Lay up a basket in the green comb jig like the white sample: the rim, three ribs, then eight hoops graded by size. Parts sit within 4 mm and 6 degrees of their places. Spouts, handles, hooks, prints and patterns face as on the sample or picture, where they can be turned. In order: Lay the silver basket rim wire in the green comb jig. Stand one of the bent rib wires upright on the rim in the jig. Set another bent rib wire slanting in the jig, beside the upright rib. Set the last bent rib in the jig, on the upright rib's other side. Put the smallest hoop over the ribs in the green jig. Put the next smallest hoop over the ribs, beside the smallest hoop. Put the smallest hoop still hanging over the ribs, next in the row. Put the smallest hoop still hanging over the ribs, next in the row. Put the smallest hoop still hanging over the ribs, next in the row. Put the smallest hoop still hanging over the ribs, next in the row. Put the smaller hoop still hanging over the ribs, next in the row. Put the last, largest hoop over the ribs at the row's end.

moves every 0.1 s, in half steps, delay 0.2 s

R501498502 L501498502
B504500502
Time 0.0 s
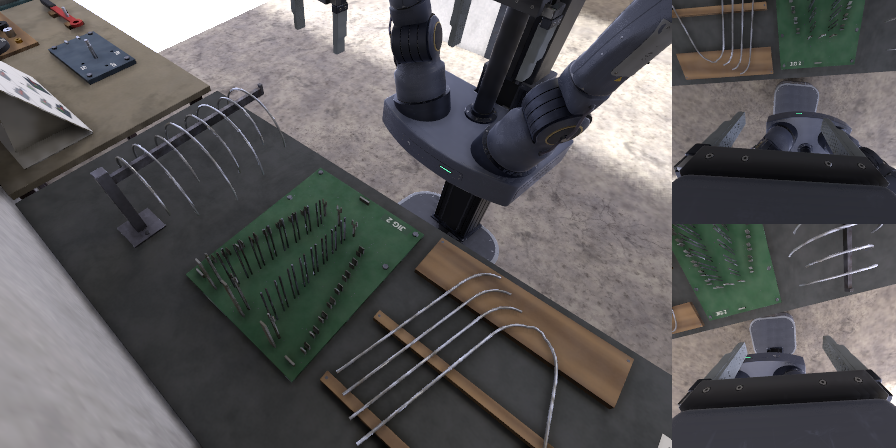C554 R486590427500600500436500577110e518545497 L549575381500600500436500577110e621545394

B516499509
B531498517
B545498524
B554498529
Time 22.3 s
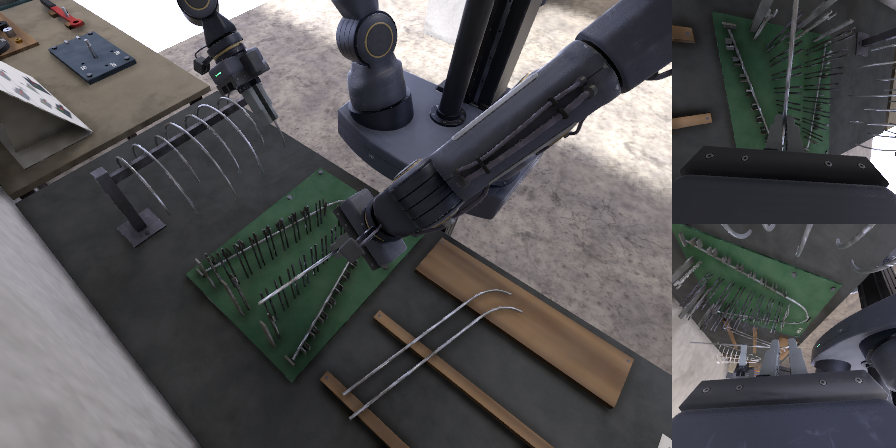C554 R461618402547578459539524589012e479529474 L492637340449584520446451569004e580538345

L440516553508502514500
L462526535505500509500
L484528518
L498520507
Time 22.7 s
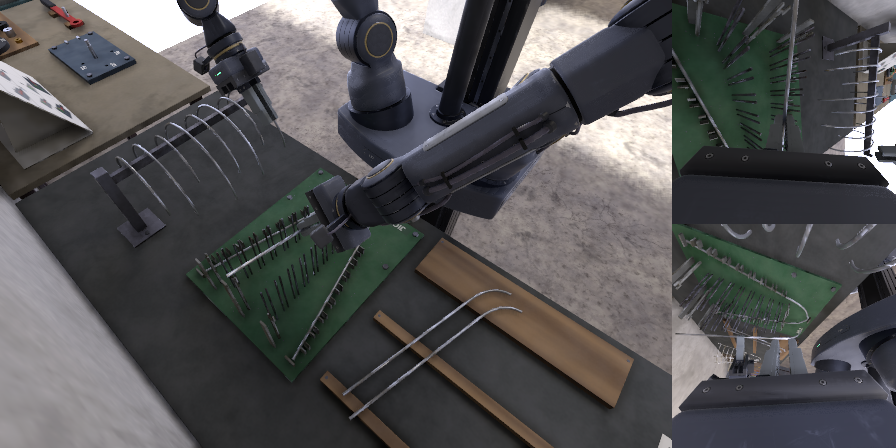C554 R461618402547578459539524589012e479529474 L477638351439574528454438564004e573544338

hold
hold
L503500500
hold
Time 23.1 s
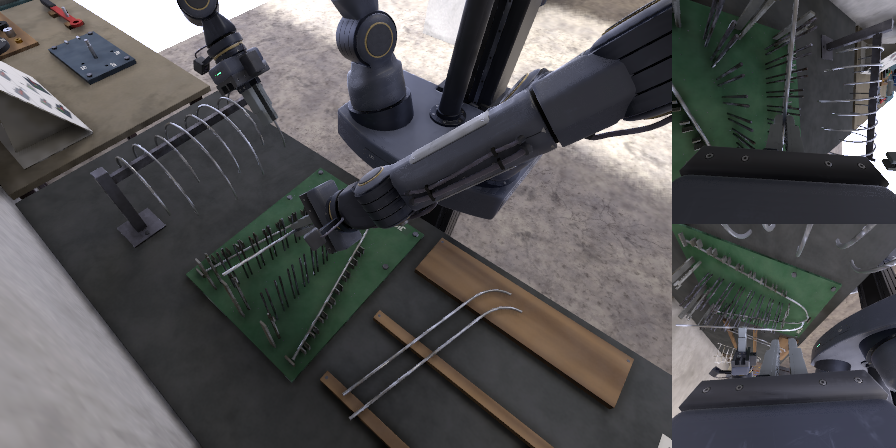C554 R461618402547578459539524589012e479529474 L475643354437573528455437563004e571548335

L501504502
L501512504
L501518504
L502518503
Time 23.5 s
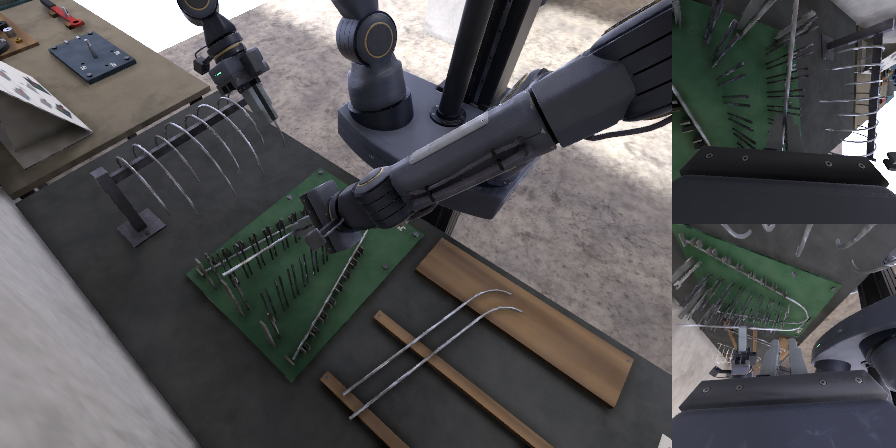C554 R461618402547578459539524589012e479529474 L475643354437573528455437563004e570548335

L505518503502500499500
L504518502503500498500
L503512500503500498500
hold
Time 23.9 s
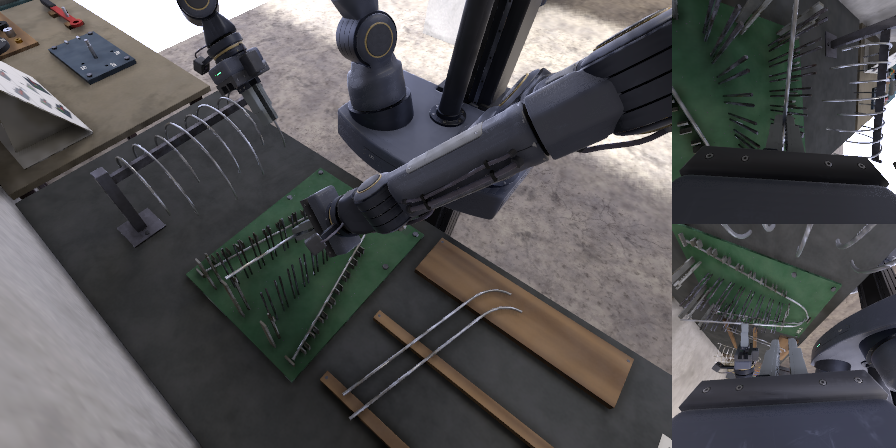C554 R461618402547578459539524589012e479529474 L475647354438573528455437563004e569551333

hold
L501502502500500500510
L501502502500500500509
hold
hold
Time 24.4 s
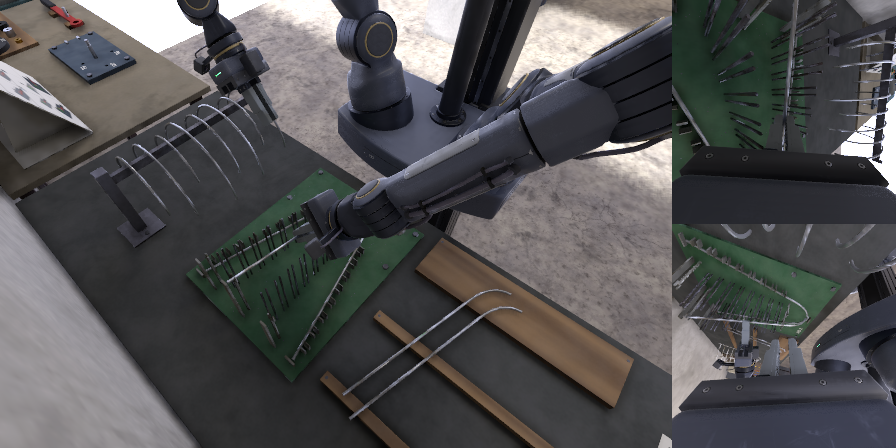C554 R461618402547578459539524589012e479529474 L475649354438573530454436562004e568552332

hold
hold
L510488497
L523474490
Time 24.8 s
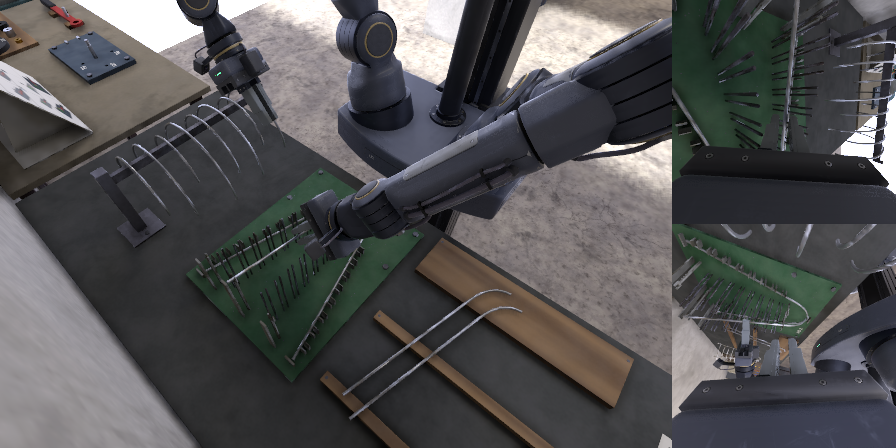C554 R461618402547578459539524589012e479529474 L475649354438573530454436562013e568552332

L535456480495500494500
L542438469489500486500
L538436465482502481500
L530444464477500474500
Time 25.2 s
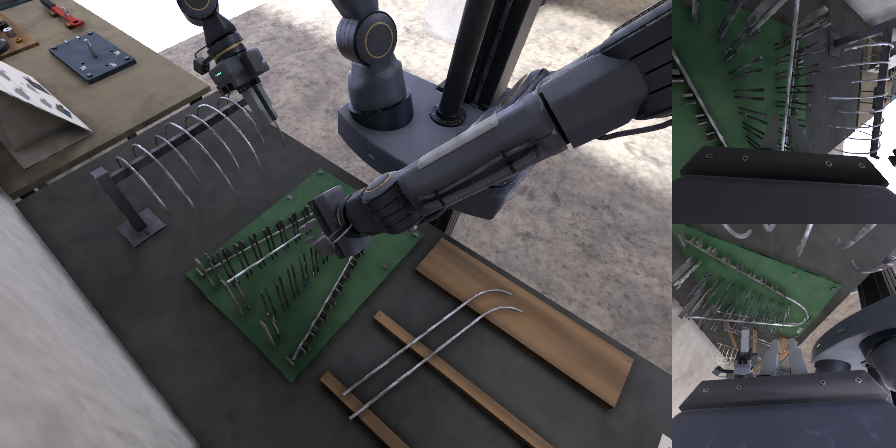C554 R461618402547578459539524589012e479529474 L480643351441576528452439564013e572547335

L524458463475500471500
L522468463474500470500
L522478460474500470500
L520488461472500471500
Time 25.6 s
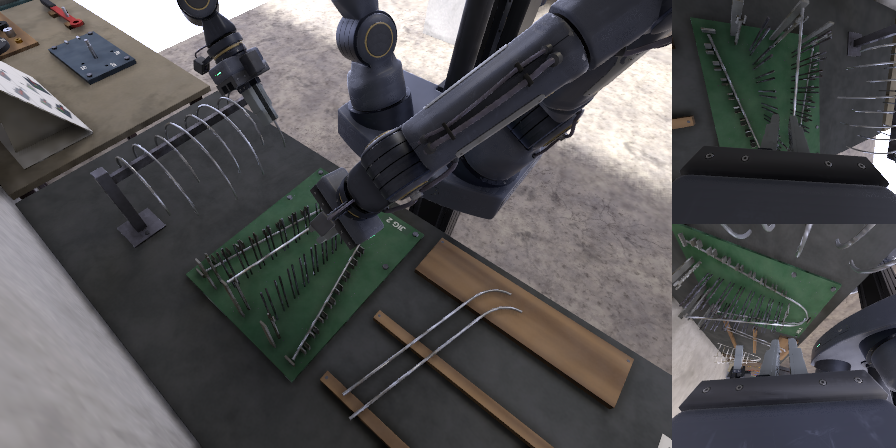C554 R461618402547578459539524589012e479529474 L486633344453587517444457571013e573534351

L522496463472500471500
L522502463474500470500
L522508463474500470500
L523512464475500471500
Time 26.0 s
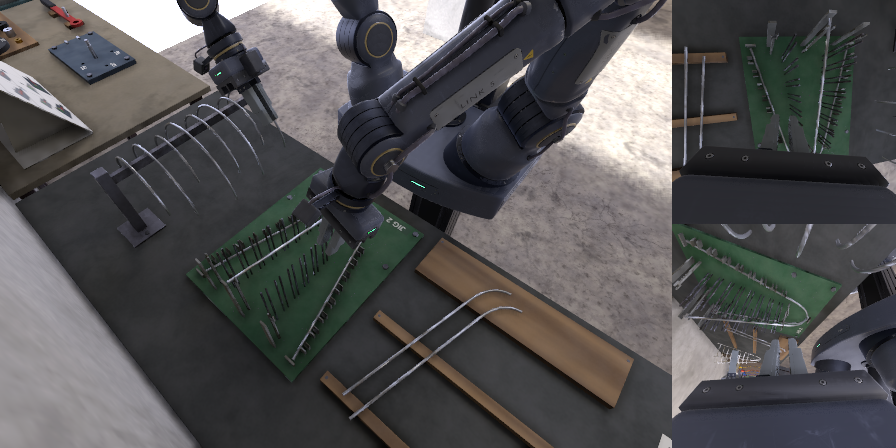C554 R461618402547578459539524589012e479529474 L491630335476597496437488577013e568531360

L523514464472500471500
L522516463472500471500
L522518463475500471500
L523522461475500471500
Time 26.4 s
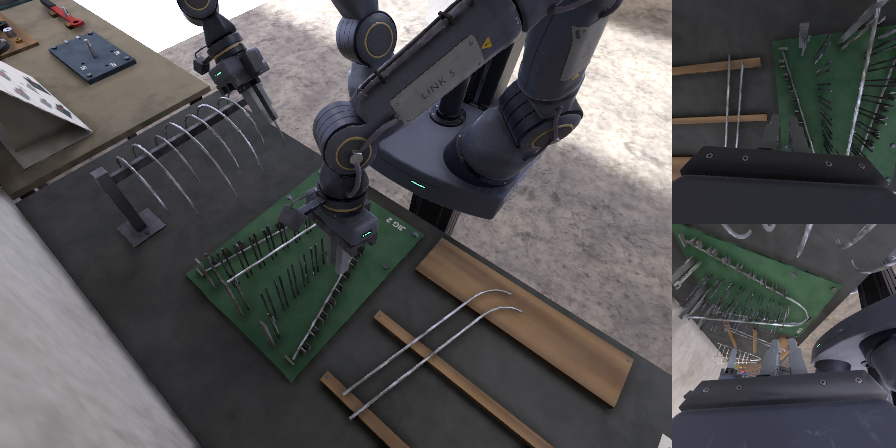C554 R461618402547578459539524589012e479529474 L494632328495598480438513577013e558532365

L524528463473500473500
L523534464473500473500
L520542464474500470500
L522554463474500470500
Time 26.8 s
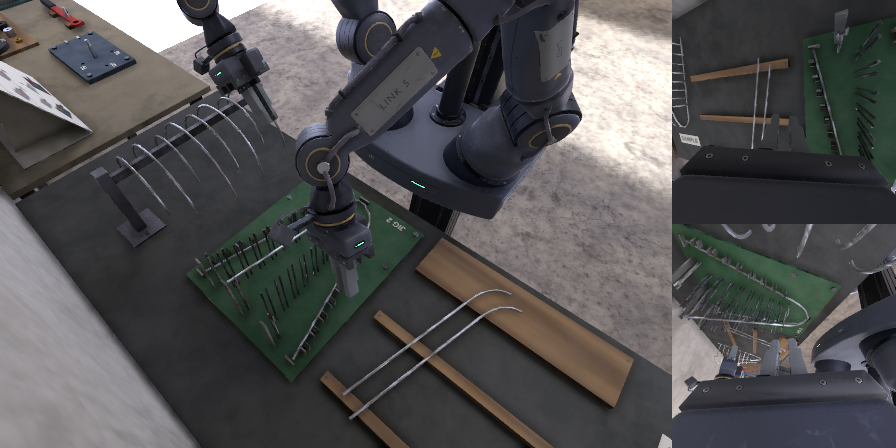C554 R461618402547578459539524589012e479529474 L499638318517590459444543571013e547536369

L523564461473500473500
L523570461475500474500
L526570462479500476500
L528564461485500484500
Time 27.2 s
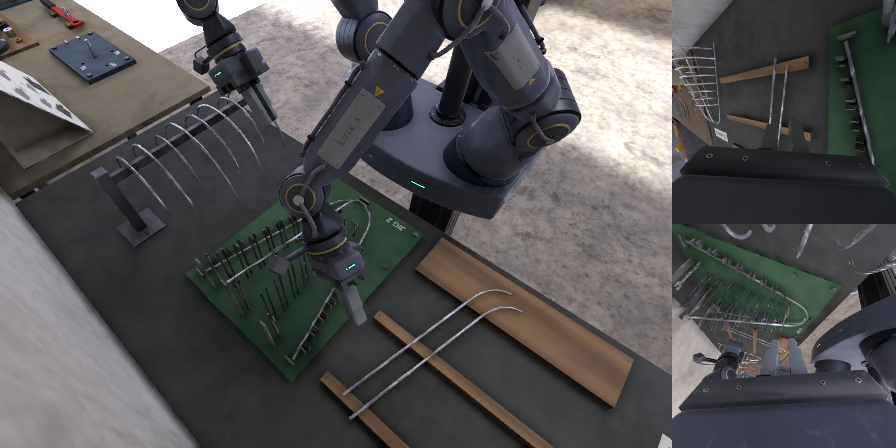C554 R461618402547578459539524589012e479529474 L503650310535575444456566560013e530547373

L524548466491500492500
L520530474
L513516485
hold
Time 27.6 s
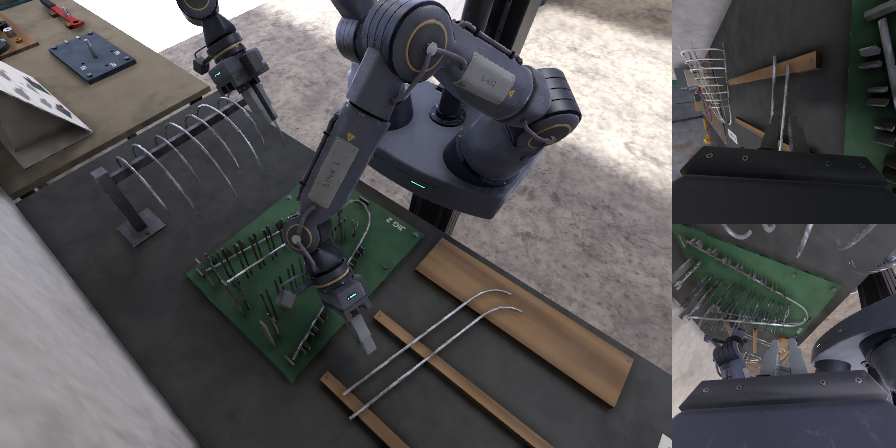C554 R461618402547578459539524589012e479529474 L508663302543564437464577553013e518562372

hold
hold
hold
L510510490
L517520479
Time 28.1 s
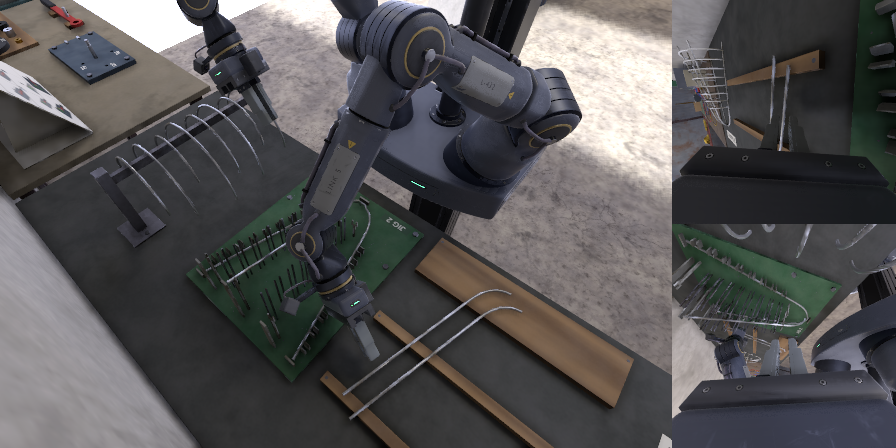C554 R461618402547578459539524589012e479529474 L509664301543564437464576553013e518563371

L521522476
L518518478
L513512487
L505504496500500500500
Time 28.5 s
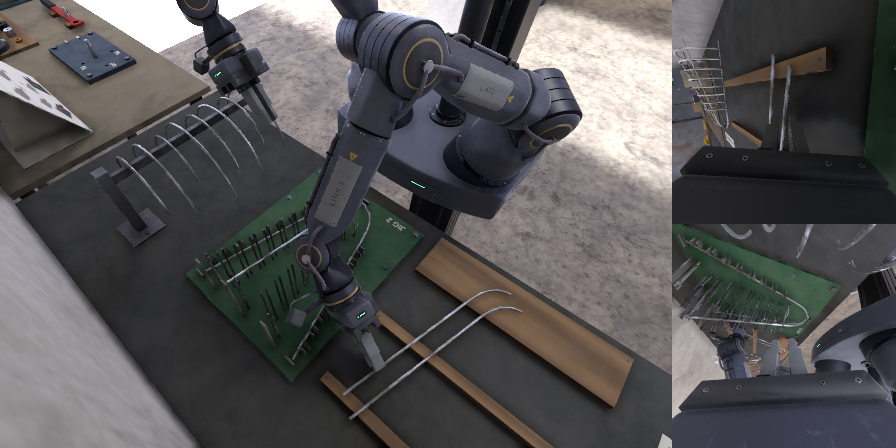C554 R461618402547578459539524589012e479529474 L512668297543564437464576553013e517566369

hold
L501498502
hold
hold
L503498500500500500487
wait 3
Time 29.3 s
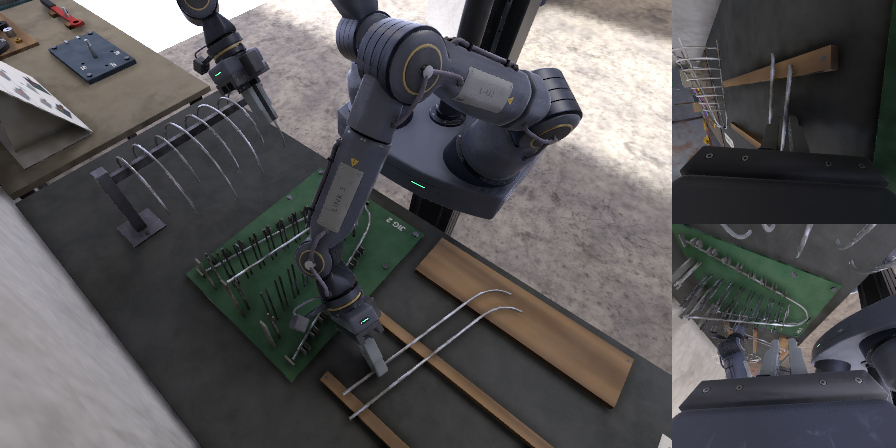C554 R461618402547578459539524589012e479529474 L513669296543564437464576553013e517567368

hold
hold
L503488500501500502500
L501468502502500503500
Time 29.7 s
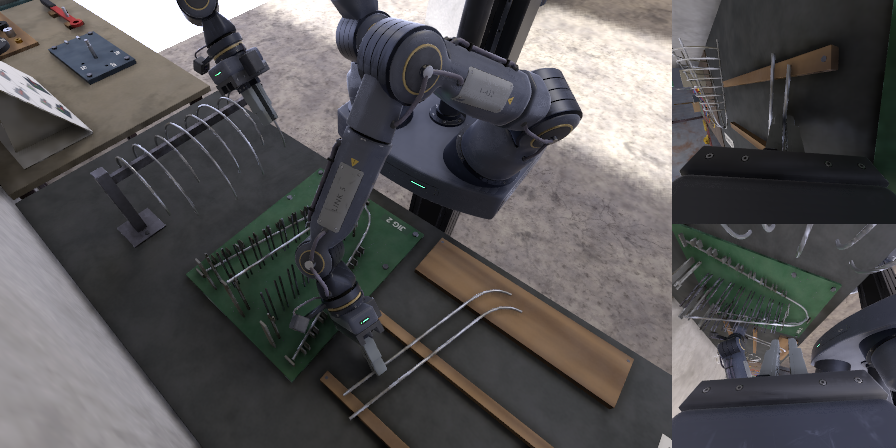C554 R461618402547578459539524589012e479529474 L513669296543564437464576553004e517567368

L497442505506500508500
L487418513514500514500
L472418522519500521500
L458440533523500526500
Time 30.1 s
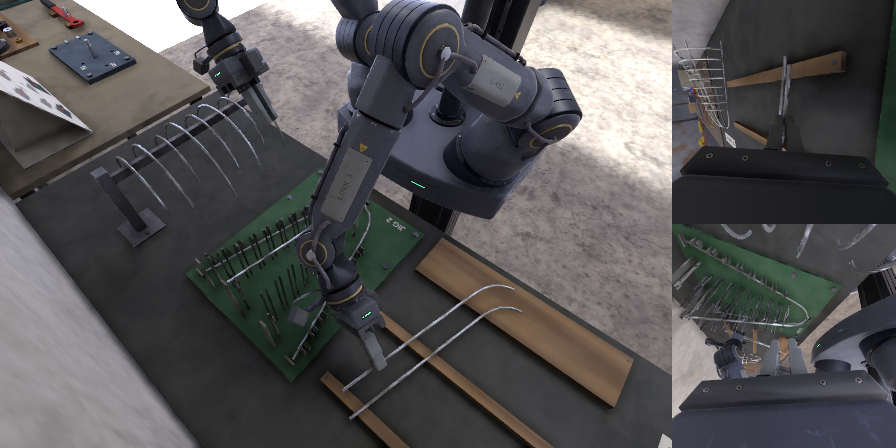C554 R461618402547578459539524589012e479529474 L512660297540568439460573556004e520561368

L447456542525500529500
L443464544528500529500
L443466544528500529500
L442468543525500529500
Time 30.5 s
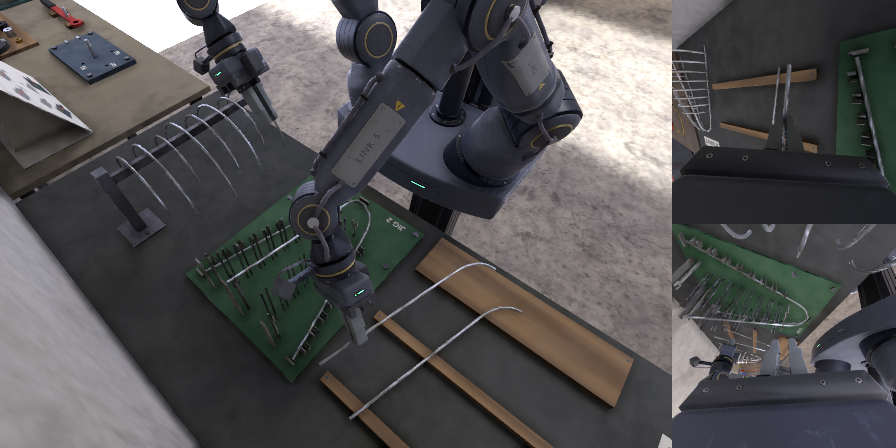C554 R461618402547578459539524589012e479529474 L502648304525584452448553567004e534547365

L442466546526500530500
L443466544526500530500
L440468547525500529500
L429468556524500527500
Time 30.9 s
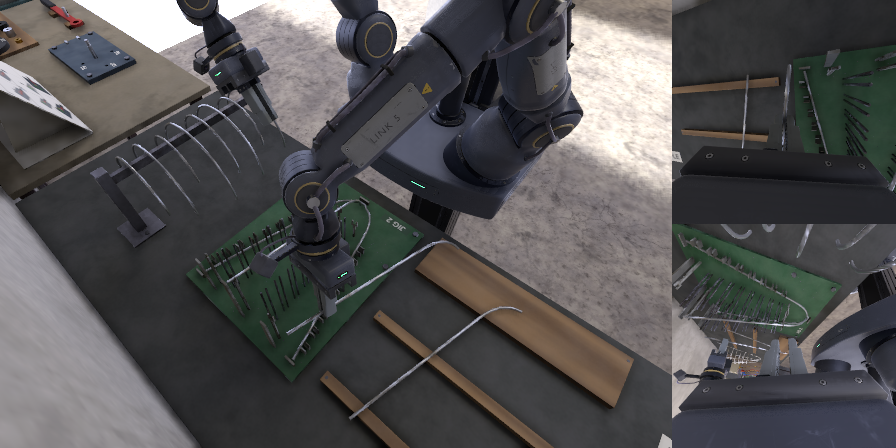C554 R461618402547578459539524589012e479529474 L489641314505595470439527575004e543542361

L421474565520500522500
L414480572512502516500
L417490575503502508500
L415492577
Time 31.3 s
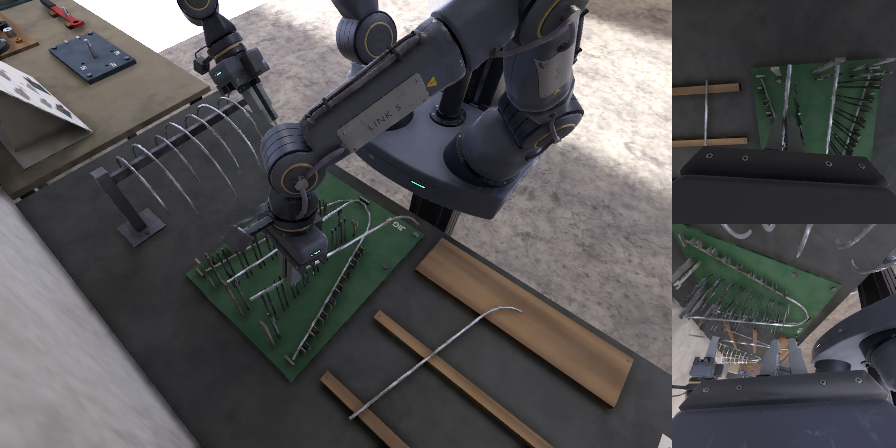C554 R461618402547578459539524589012e479529474 L473635326488598485436504577004e546541359

L417496575500500503500
L419498571
L431510562498500501500
L453534544498500501500
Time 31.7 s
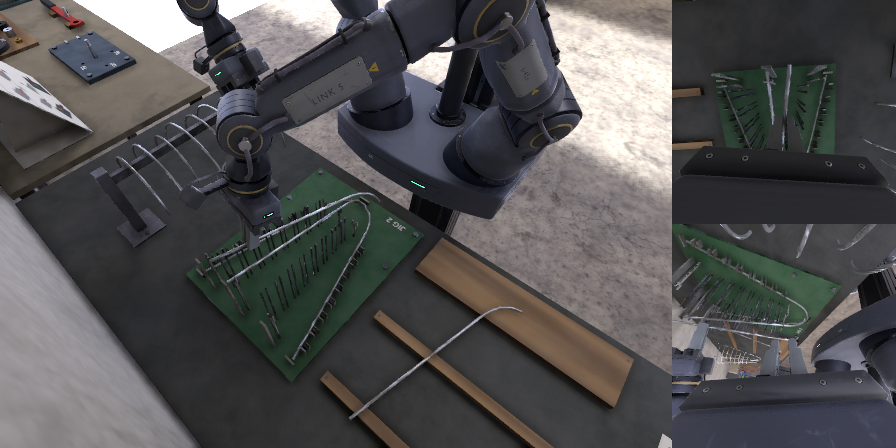C554 R461618402547578459539524589012e479529474 L455634342485598486437502577004e536545365

L477544523
L495538507
L503522500
hold
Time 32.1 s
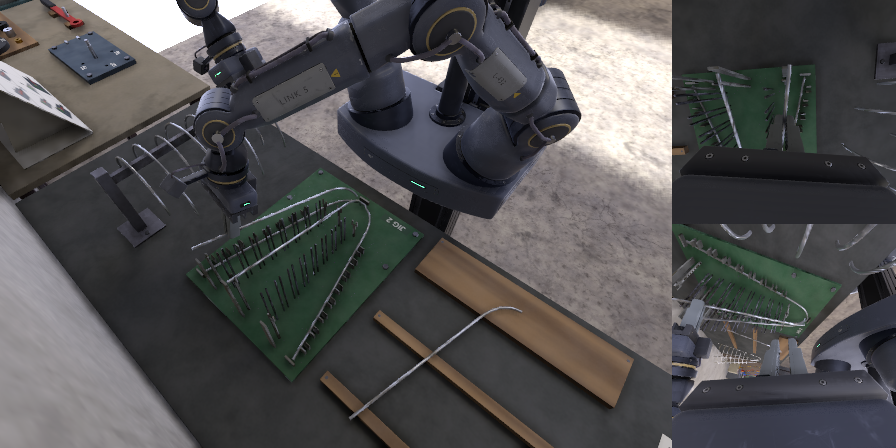C554 R461618402547578459539524589012e479529474 L445641350485598485437502577004e526552371

L504500502
hold
L503498500
L504502499
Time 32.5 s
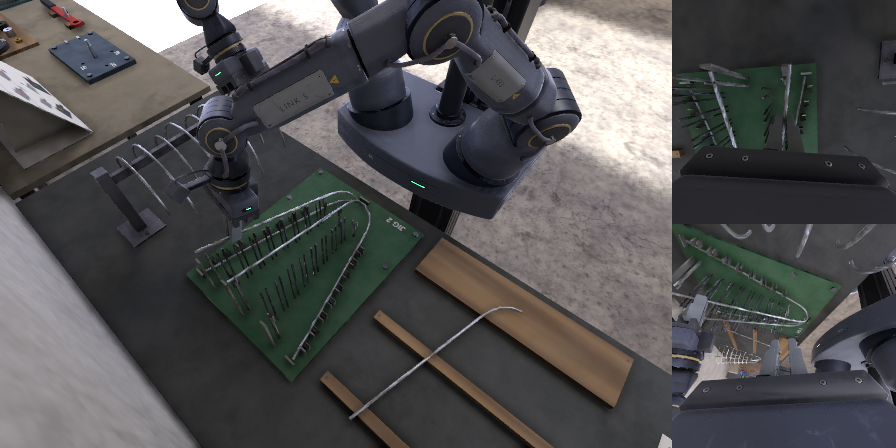C554 R461618402547578459539524589012e479529474 L446643350485598485437502577004e525553371

L508510497
L509516498
L507520499
L506520501503500498500
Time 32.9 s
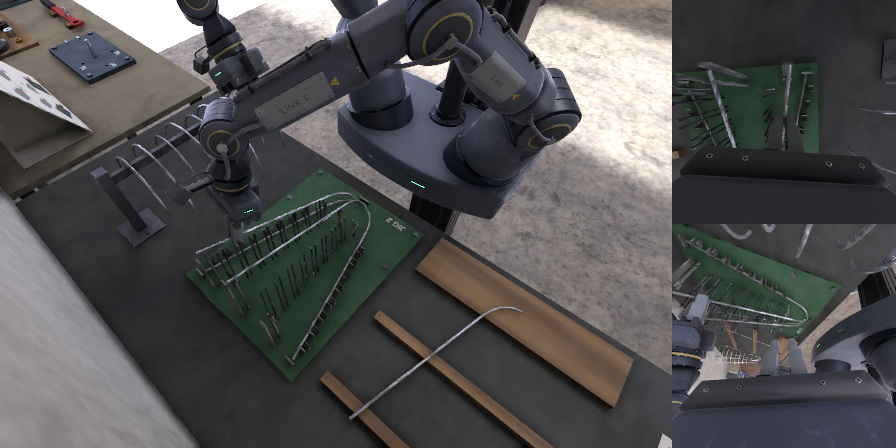C554 R461618402547578459539524589012e479529474 L446644350485598485437502577004e525553371

L504520502505500496500
L503514500
L504506502502500499500
hold
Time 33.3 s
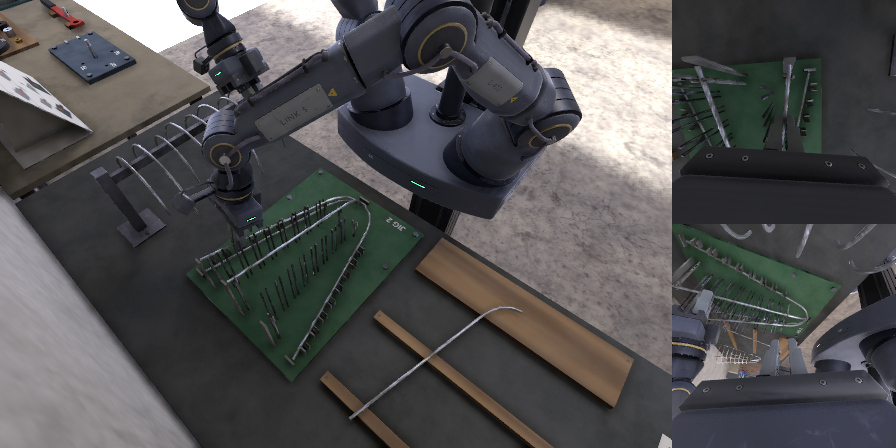C554 R461618402547578459539524589012e479529474 L446650350486598487437501577004e524555370

hold
hold
L501500502500500500510
L501500502500500500509
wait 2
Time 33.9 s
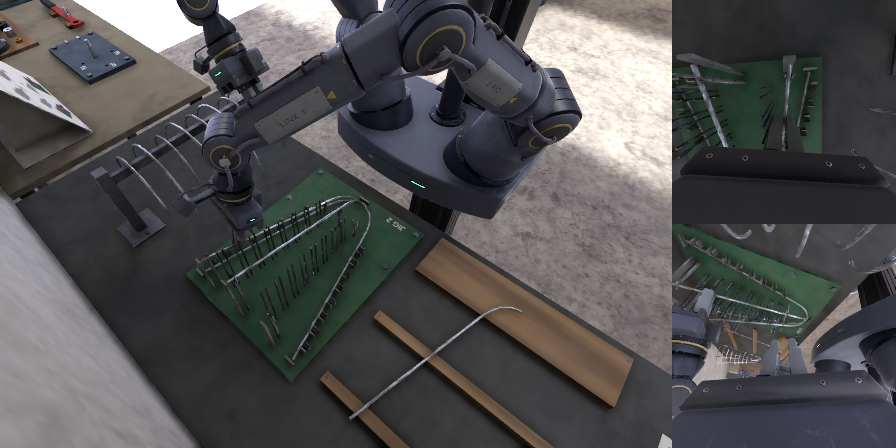C554 R461618402547578459539524589012e479529474 L447650350486598487437501577004e523556369

hold
hold
L506486501
L508468501
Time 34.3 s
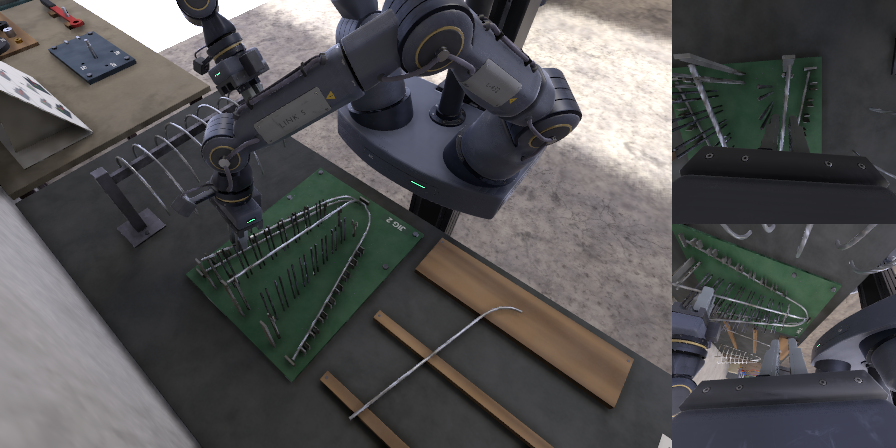C554 R461618402547578459539524589012e479529474 L446650350487598487437501577013e523556369

L520446500499500498500
L535428490495500494500
L554420478491500489500
L576422458485498484500
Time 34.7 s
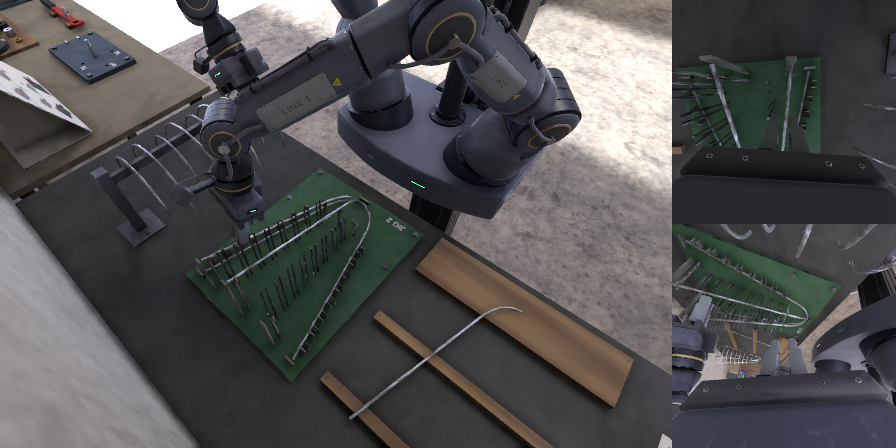C554 R461618402547578459539524589012e479529474 L449642350487598487437502577011e526553370

L588440454482500481500
L592464448481500476500
L597480442480500475500
L598496441479500476500
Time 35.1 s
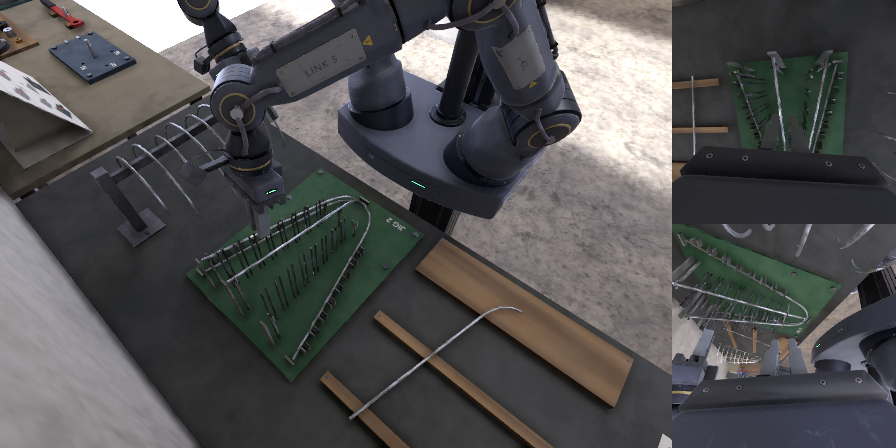C554 R462618402547578459539524589012e479529474 L461630343496598478437515576013e535543372

L600508442479500476500
L599518445479500476500e516490498
L596526445481500476500
L594532444481500476500
